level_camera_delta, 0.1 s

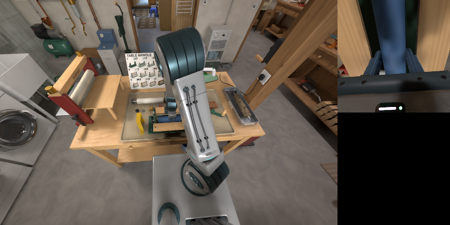R 18 658 427, 0 100 0, 7 0 -100, 47. Base. Camera 742, 0 81 59, 100 0 0

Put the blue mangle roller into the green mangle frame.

R501503500500500500515 B500500500
